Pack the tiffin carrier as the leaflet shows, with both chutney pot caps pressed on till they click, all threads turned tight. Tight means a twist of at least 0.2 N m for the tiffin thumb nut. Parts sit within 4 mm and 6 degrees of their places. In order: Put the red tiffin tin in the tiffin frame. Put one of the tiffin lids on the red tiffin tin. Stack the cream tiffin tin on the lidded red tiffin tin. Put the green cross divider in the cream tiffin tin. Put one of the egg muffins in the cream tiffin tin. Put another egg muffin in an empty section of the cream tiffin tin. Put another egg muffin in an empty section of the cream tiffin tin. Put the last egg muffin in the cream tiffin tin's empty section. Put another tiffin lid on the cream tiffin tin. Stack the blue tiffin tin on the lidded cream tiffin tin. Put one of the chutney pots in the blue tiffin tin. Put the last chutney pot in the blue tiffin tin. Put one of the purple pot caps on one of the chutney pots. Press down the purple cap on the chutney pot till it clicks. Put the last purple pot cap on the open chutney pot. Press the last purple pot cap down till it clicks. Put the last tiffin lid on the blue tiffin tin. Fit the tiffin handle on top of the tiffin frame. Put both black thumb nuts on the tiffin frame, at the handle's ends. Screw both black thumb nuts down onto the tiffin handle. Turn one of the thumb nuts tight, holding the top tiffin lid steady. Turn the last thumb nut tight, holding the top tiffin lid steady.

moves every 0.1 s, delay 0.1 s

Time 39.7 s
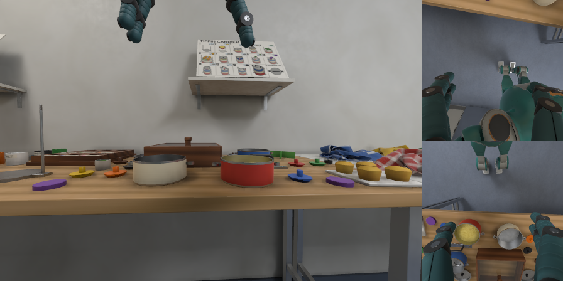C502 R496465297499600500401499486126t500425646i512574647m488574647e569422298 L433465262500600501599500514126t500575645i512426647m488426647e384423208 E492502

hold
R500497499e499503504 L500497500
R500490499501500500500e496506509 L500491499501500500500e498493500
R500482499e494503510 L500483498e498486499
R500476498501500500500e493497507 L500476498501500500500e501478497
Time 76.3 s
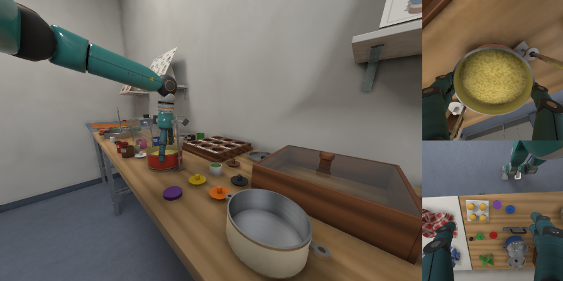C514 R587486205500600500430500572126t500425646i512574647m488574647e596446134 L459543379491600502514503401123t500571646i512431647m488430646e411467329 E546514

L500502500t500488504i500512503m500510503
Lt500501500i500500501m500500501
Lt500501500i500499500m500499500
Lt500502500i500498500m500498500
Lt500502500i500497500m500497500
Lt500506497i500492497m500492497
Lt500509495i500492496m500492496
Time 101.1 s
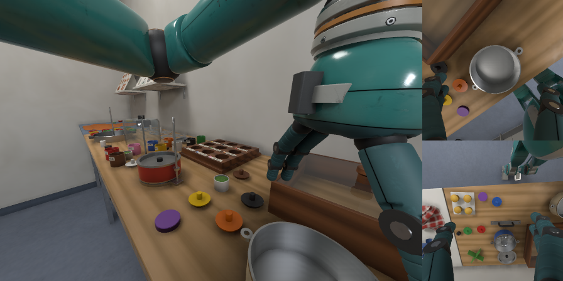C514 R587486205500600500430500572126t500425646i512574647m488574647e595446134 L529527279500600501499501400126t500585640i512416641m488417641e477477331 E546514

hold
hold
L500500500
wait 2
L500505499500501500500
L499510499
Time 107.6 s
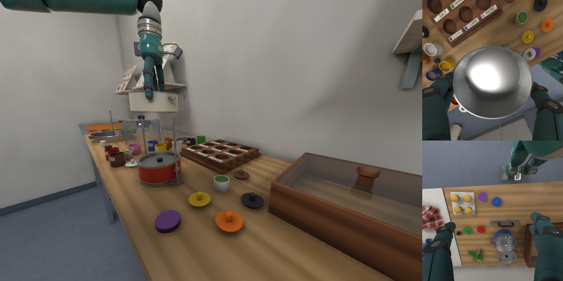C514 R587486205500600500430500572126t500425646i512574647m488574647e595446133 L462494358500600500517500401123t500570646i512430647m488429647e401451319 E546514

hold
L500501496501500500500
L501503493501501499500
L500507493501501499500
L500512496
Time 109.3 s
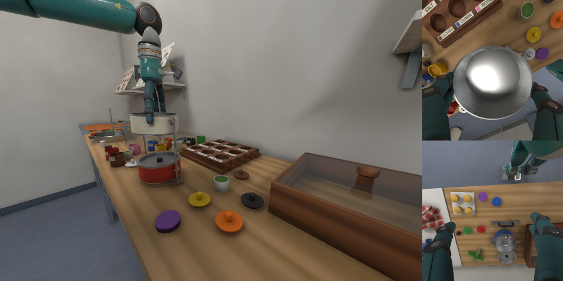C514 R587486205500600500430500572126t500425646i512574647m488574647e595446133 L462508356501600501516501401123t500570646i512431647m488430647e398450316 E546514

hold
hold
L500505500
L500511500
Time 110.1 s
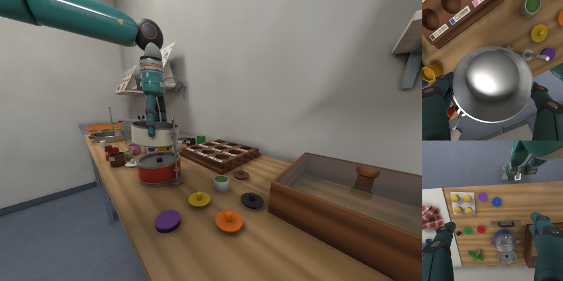C514 R587486205500600500430500572126t500425646i512574647m488574647e595446133 L462518356501600501516501401123t500570646i512431647m488430647e398452317 E546514

L499526500
L499520500
L499513500
L499508500
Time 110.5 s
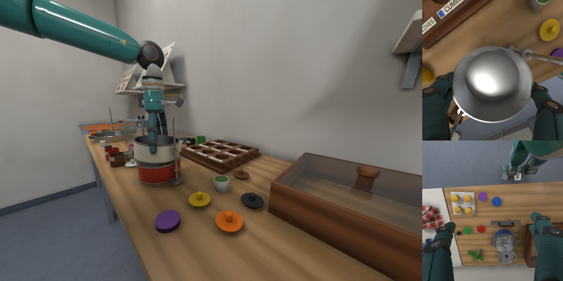C514 R587486205500600500430500572126t500425646i512574647m488574647e595446133 L462528356501600501516501401123t500570646i512431647m488430647e399454318 E546514

hold
hold
L500502500
hold
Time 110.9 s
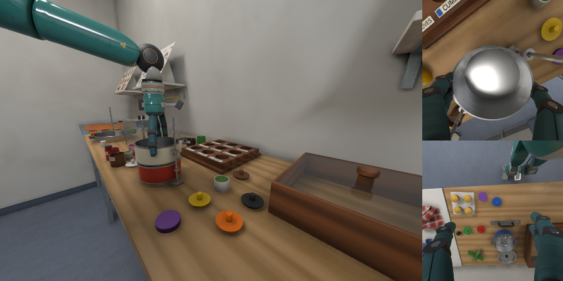C514 R587486205500600500430500572126t500425646i512574647m488574647e595446134 L462529356502600501516501401123t500570646i512431647m488430647e399454318 E546514

L500501500
L500498500
L500496500
L501496501501500499500
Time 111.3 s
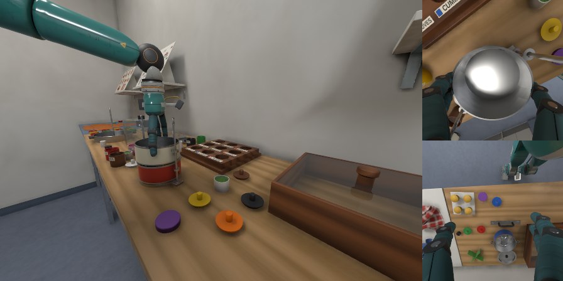C514 R587486205500600500430500572126t500425646i512574647m488574647e595446134 L463529356502600501516501401123t500570646i512431647m488430647e399454318 E546514

L501497501500500497500
L501499501500500498500
L501503501
L501504500
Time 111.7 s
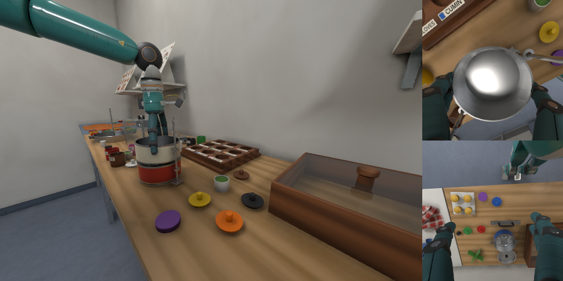C514 R587486205500600500430500572126t500425646i512574647m488574647e596446134 L463528356504600501516501401123t500570646i512431647m488430647e398453317 E546514

L501504500
hold
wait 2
L501502500t500487503i500511503m500512503
Lt500501500i500500501m500500501
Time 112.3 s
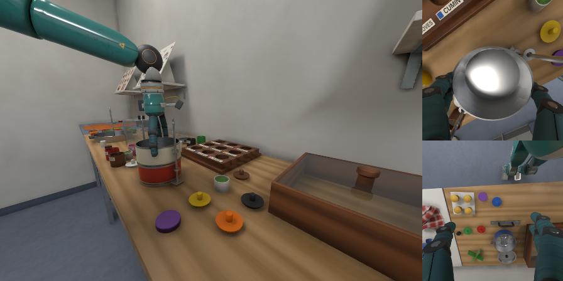C514 R587486205500600500430500572126t500425646i512574647m488574647e596446134 L463530356505600501515500401124t500571645i512430647m488429647e398454318 E546514

Lt500501500i500499500m500498500
Lt500502501i500498501m500498500
Lt500502500i500497500m500498499
Lt500507497i500493497m500493496
Lt500508495i500492495m500491495
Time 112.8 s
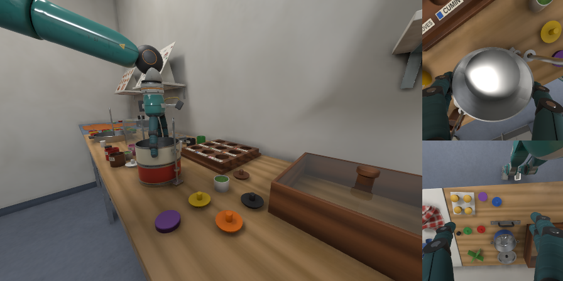C514 R587486205500600500430500572126t500425646i512574647m488574647e595446134 L463530356504600501516501401126t500575645i512426647m488425646e398454318 E546514

Lt500507496i500494496m500494496
Lt500503499i500497498m500498499
hold
hold
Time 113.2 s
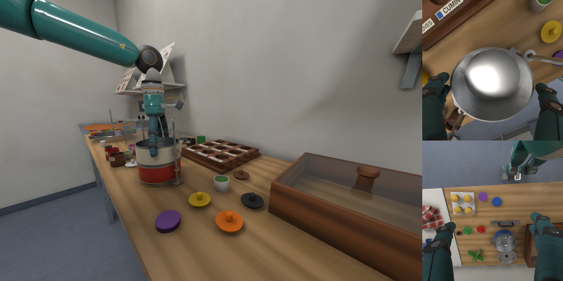C514 R587486205500600500430500572126t500425646i512574647m488574647e595446133 L463530356504600501516501401126t500583641i512419643m488418642e398454318 E546514

Lt500499500
L500497500
L500493500
L500486500
L500477500
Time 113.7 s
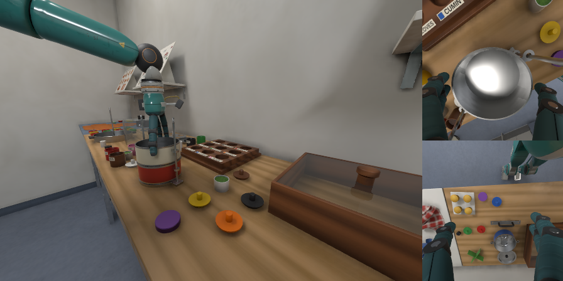C514 R587486205500600500430500572126t500425646i512574647m488574647e595446133 L463529356504600501516501401126t500582642i512419643m488419642e398454317 E546514

L500468500
L500459500499500502500
L501457500
L501461500499500502500
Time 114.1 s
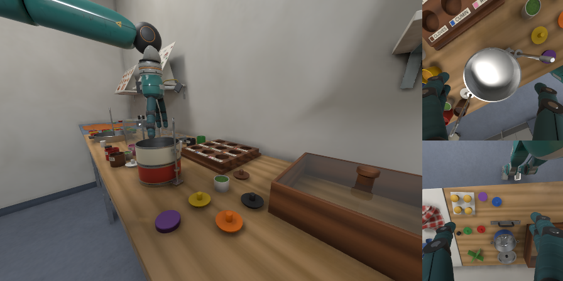C514 R587486205500600500430500572126t500425646i512574647m488574647e595446133 L463515356503600501516501401126t500582642i512419643m488419642e398451316 E546514

L500469500499500503500
L500479500
L501489500
hold
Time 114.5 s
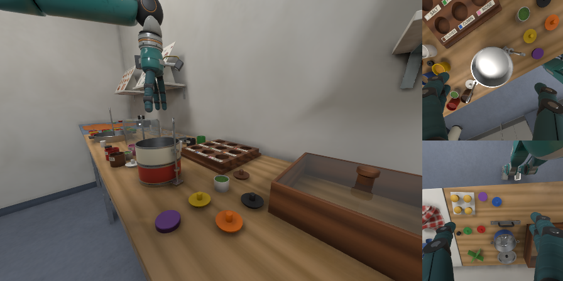C514 R587486205500600500430500572126t500425646i512574647m488574647e595446133 L463501356500600500516500401126t500582642i512419643m488419642e399451317 E546514

hold
hold
hold
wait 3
B504501500
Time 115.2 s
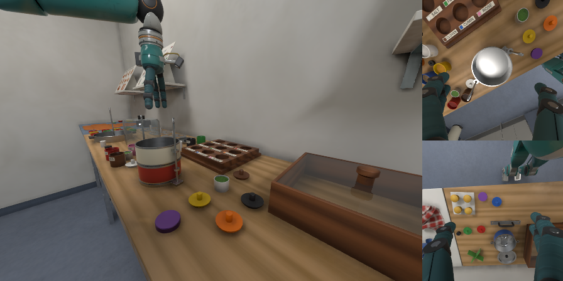C514 R587486205500600500430500572126t500425646i512574647m488574647e595446133 L463500356500600500516500401126t500582642i512419643m488419642e400451318 E546514

B515504500
B529509500
B542513500
B551515500
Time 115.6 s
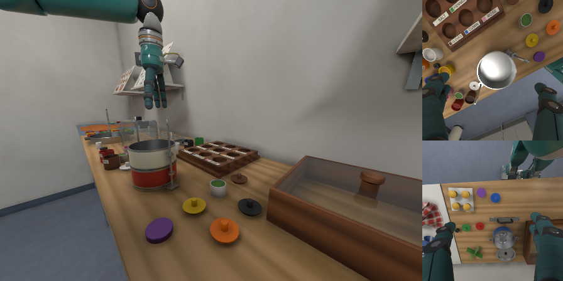C514 R587486205500600501430500572126t500425646i512574647m488574647e595447132 L463500356500600501516501401126t500582642i512419643m488419642e399451316 E546514

B553515500
B549514500
B541512500
L498499498500500500500 B528508500
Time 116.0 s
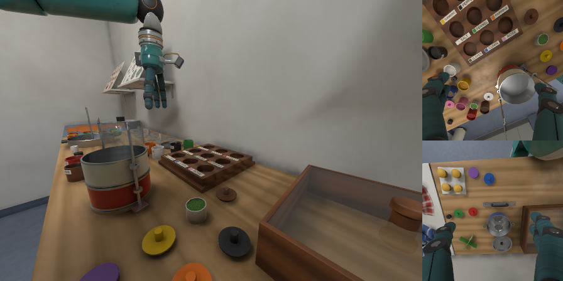C515 R587486205500600500430500572126t500425646i512574647m488574647e594446131 L463500356500600500516500401126t500582642i512419643m488419642e398451315 E546514

L498499498 B512504500
hold
hold
hold
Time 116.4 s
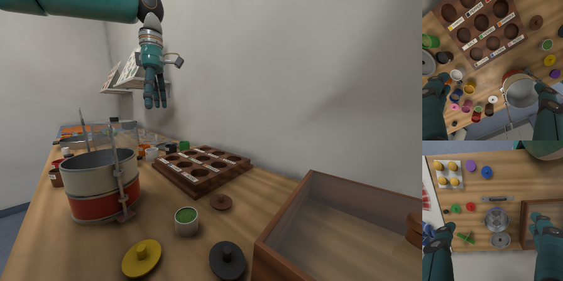C514 R587486205500600500430500572126t500425646i512574647m488574647e596446134 L463500356500600500516500401126t500582642i512419643m488419642e400451318 E546514

hold
hold
hold
hold
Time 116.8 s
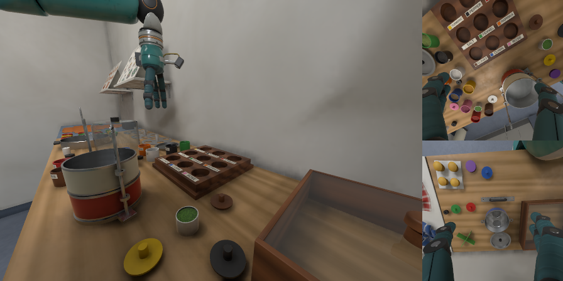C514 R587486205500600500430500572126t500425646i512574647m488574647e595446133 L463500356500600500516500401126t500582642i512419643m488419642e400451317 E546514

hold
hold
hold
hold
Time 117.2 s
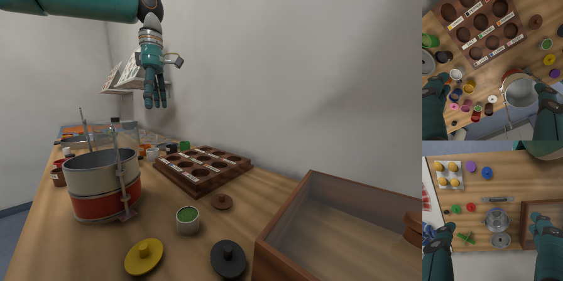C514 R587486205500600500430500572126t500425646i512574647m488574647e595446133 L463500356500600500516500401126t500582642i512419643m488419642e400451318 E546514

Re504506502
Re507510503
Re507512505 Le500499500
Re506512504
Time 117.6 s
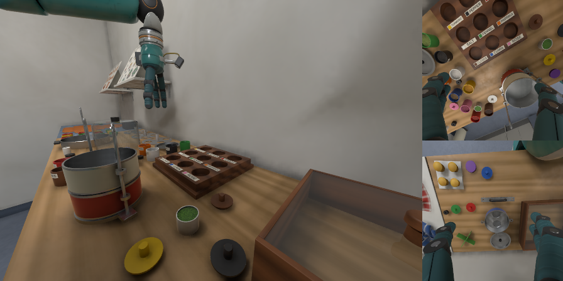C514 R587486205500600500430500572126t500425646i512574647m488574647e597449134 L463500356500600500516500401126t500582642i512419643m488419642e400451318 E546514

Re507513507
Re507513507
Re508516508
R500500500e509518510
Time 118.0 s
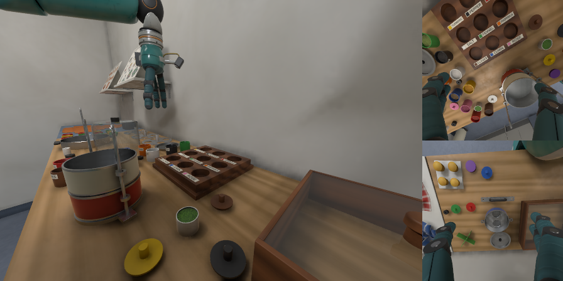C514 R587486205500600500430500572126t500425646i512574647m488574647e600454136 L463500356500600500516500401126t500582642i512419643m488419642e400451318 E546514

Re509519511
hold
hold
hold
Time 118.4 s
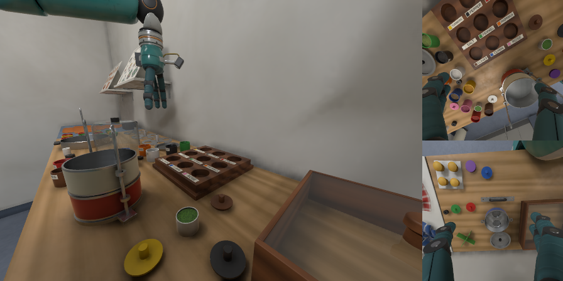C514 R587487205500600500430500572126t500425646i512574647m488574647e603461140 L463501356500600500516500401126t500582642i512419643m488419642e400451318 E546514

R505504501501500499500t500504500i500496500m500496500e497496496 L502498495
R511510501502499497500t500512500i500488500m500488500e493493487 L505496489
R518517500503499495500e488489481 L508494482
R525523501504499494500t500510499i500490499m500490499e487492478 L511491476
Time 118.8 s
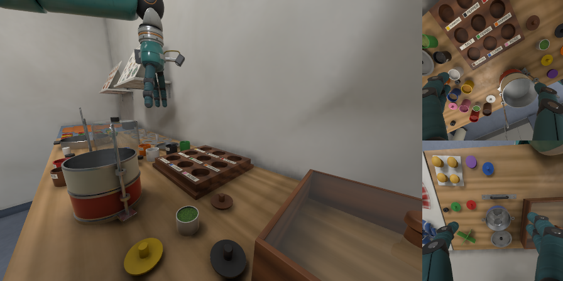C514 R591489206503600502430501571115t500433646i512565647m488565647e601459137 L465499353500600500516500401126t500582642i512419643m488419642e400451317 E546514

R531529501505498492500t500507500i500489500m500489500e487496480 L514489468
R536534502506498491500t500506500i500489500m500489500 L517489463
R539534503506498490500t500506500i500488500m500488500 L519486460
R540534504506498490500t500506500i500489500m500489500 L519486459
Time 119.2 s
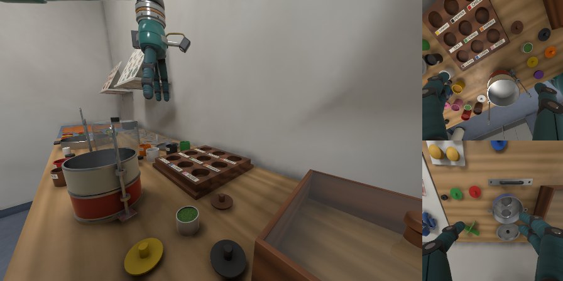C514 R605502207515598509429504570092t500443646i512552647m488552647e596457129 L471494338500600500516500401126t500582642i512419643m488419642e400450318 E546514

R541534505506498489500t500507500i500488500m500488500 L519487460
R541534505507498489500t500508500i500488500m500488500 L517488462
R541533506507498489500t500509500i500488500m500488500 L514489467500500500500
R542533506506498489500t500509500i500488500m500488500 L512491474
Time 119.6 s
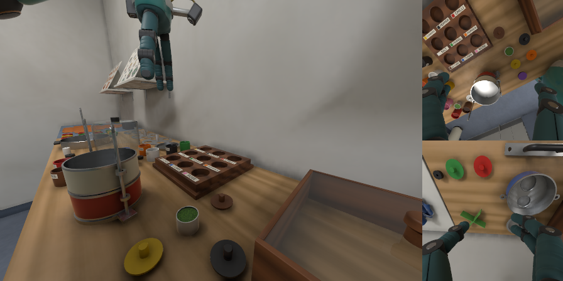C514 R624517209529594518428509568069t500451646i512538647m488538647e594459125 L478489321500600500516500401126t500582642i512419643m488419642e406452322 E546514

R542532507505498489500t500509500i500495500m500495500 L509494482
R543531508504498489500t500509500i500495500m500495500 L506497489
R543529509502498492500t500512500 L502498494
R542525509498498495500t500503499i500496499m500496499
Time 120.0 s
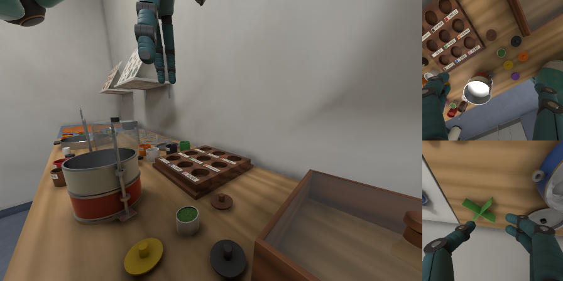C514 R643530212542587525427516567050t500463646i512529647m488529647e597467126 L482486313500600500516500401126t500582642i512419643m488419642e412453326 E546514

R536518508494499498500t500511497i500490497m500490497
R529511507492500501500t500503500i500499500m500499500
R520505505493500502500t500511498i500494499m500494499 L500501501
R511502503495500502500t500500501i500505501m500505501
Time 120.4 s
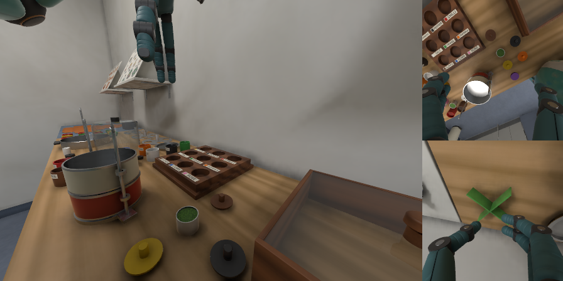C514 R657537215542589518426522564035t500471645i512524646m488524646e602479135 L482486313500600500516500401126t500582642i512419643m488419642e412452326 E546514

L500500500
Ri500505501m500505501
hold
hold
hold
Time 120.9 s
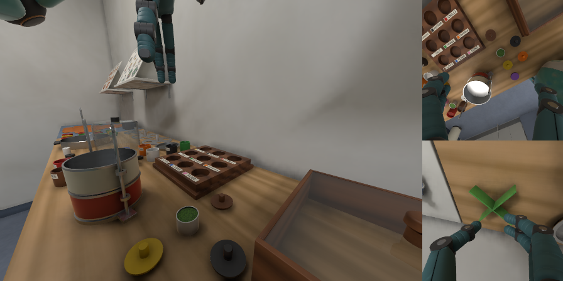C514 R659538215541590515426523563039t500472645i512528646m488528646e604481139 L482486313500600500516500401126t500582642i512419643m488419642e412453326 E546514

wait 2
R501501500499500502500
R501501500498500504500
R501502500498500506500
R502503500497500508500
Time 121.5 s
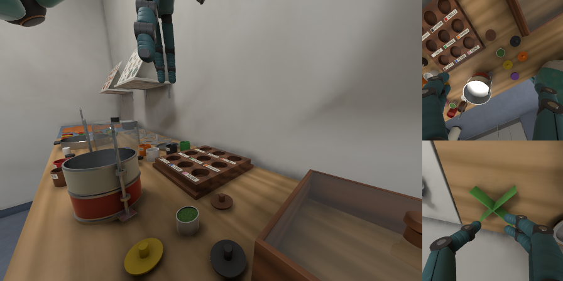C514 R659538215538591514425522563039t500472645i512528646m488528646e604481140 L482486313500600500516500401126t500582642i512419643m488419642e413453326 E546514

R502505500496500510500
R503505501495500512500
R503506501495500514500
R503505501495500514500
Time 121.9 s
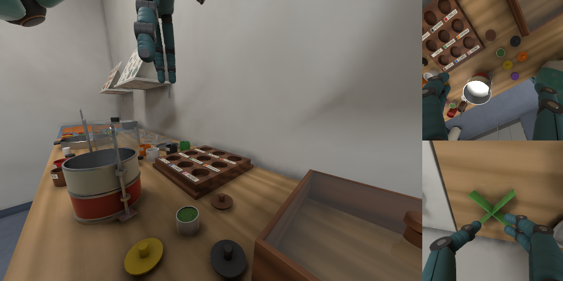C514 R660540215524597508423514562039t500472645i512528646m488528646e606483147 L482486313500600500516500401126t500582642i512419643m488419642e413453326 E546514

R502505500495500512500
R501505500496500510500
R501507500497500508500
R502509500498500505500
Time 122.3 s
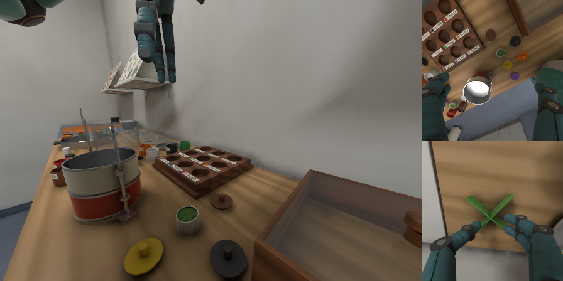C514 R660542215505600502421503561039t500472645i512528646m488528646e609486157 L482486313500600500516500401126t500582642i512419643m488419642e412453326 E546514

R501512500499500503500
R500514500
R500512500
R500509500
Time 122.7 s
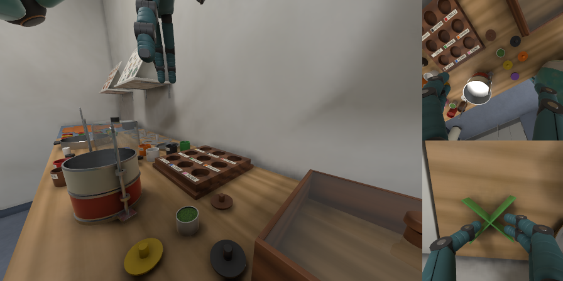C514 R660547215499600500421499561039t500472645i512528646m488528646e609488161 L482486313500600500516500401126t500582642i512419643m488419642e412453326 E546514

R500505500
hold
hold
Rt500504500i500496500m500496500
Ri500495500m500495500
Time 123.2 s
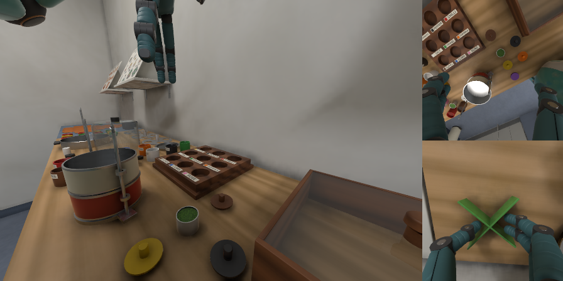C514 R660550215500600500421500561039t500472645i512528646m488528646e609489161 L482486313500600500516500401126t500582642i512419643m488419642e412453326 E546514

Rt500504500i500495500m500495500
Rt500504500i500495500m500495500
Rt500504500i500495500m500495500
Rt500504500i500495500m500495500
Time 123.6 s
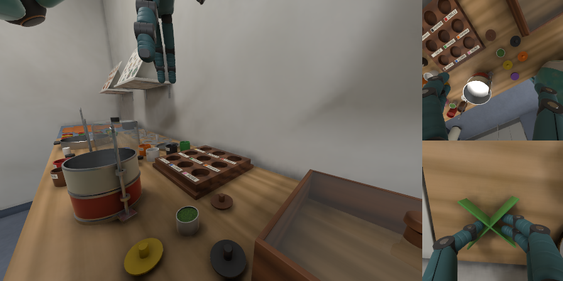C514 R660550215500600500421500561029t500476645i512522646m488522647e609489161 L482486313500600500516500401126t500582642i512419643m488419642e412453326 E546514

Rt500504500i500495500m500495500
Rt500504500i500495500m500495500
Rt500499500i500495500m500498500
Rt500502499i500498499m500498499
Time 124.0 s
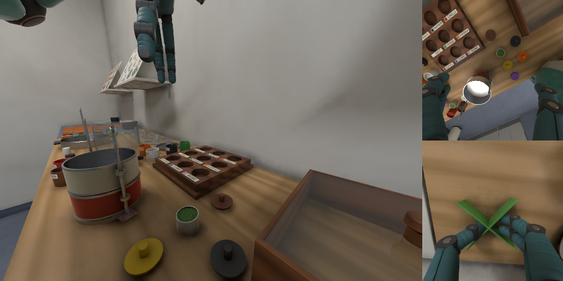C514 R660550215500600500421500561020t500480646i512517647m488518647e609489161 L482486313500600500516500401126t500582642i512419643m488419642e412453326 E546514

Rt500506497i500497498m500496498
Rt500508498
R500499500
R500495500t500506499m500496499
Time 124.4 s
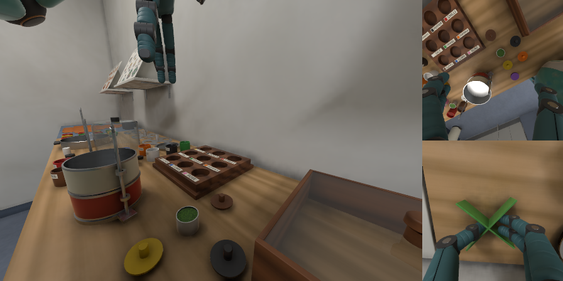C514 R660550215500600500421500561019t500481645i512516646m488517646e609489161 L482486313500600500516500401126t500582642i512419643m488419642e412453326 E546514

R500490499i500496499
R498487497501501500500t500505498
R497486495503502501500
R495489490507502502500
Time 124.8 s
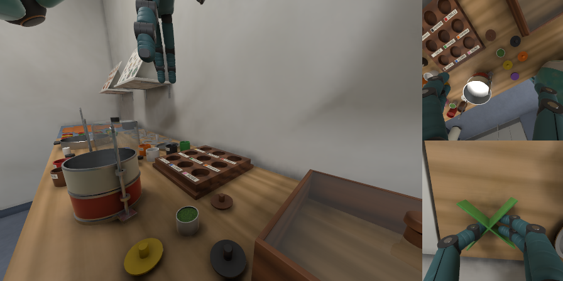C514 R660546215500600501421499561019t500481645i512517646m488517646e609488160 L482486313500600500516500401126t500582642i512419643m488419642e412453326 E546514

R492494486511503502500
R486496482514505503500
R480495480515506503500
R473492482515506503500
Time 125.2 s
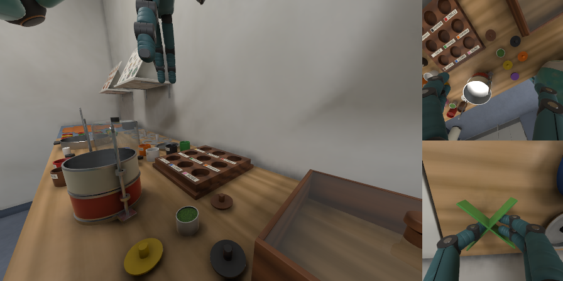C514 R656543209497599516425488564019t500481645i512517646m488517646e606486146 L482486313500600500516500401126t500582642i512419643m488419642e412453326 E546514

R466488486514507502500t500506498i500495498m500494498e478473451
R459483492512507501500t500507498i500494498
R453480499509506501500m500493498
R451478506505506501500t500508497
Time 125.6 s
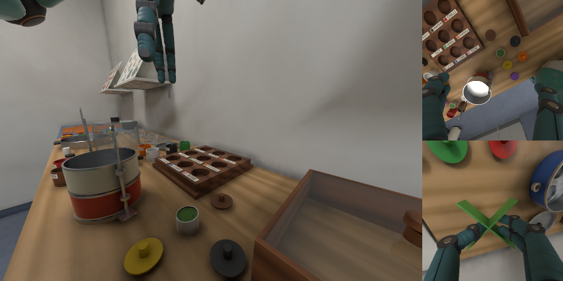C514 R642537204499593536431473568018t500481645i512516646m488517646e596474125 L482486313500600500516500401126t500582642i512419643m488419642e412453326 E546514

R452477511503506501500
R454476516501505501500
R456476519498504501500
R457477522497504500500
